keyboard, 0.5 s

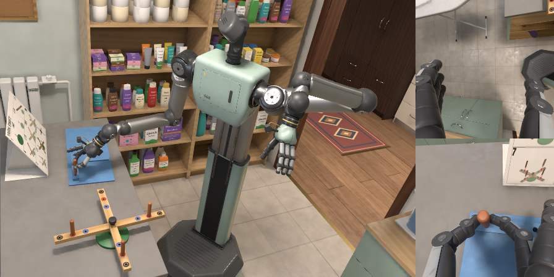R -477 1218 1444, -63 71 -33, -47 -1 88, 10, tips 0 -15 145, 23 93 137, 0 13 146, -23 95 136. L 356 801 1079, -21 91 -36, -30 29 91, 126, tips 0 76 145, 23 -74 147, 0 -74 147, -23 -74 147. Base. Camera 2151, 8 56 83, 99 -14 0

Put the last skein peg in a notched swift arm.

R> d32 r69 s39 i2 q5 l3 x10 thumb 0 -6 3 index 0 -4 3 middle 0 9 4 ring 0 -5 3
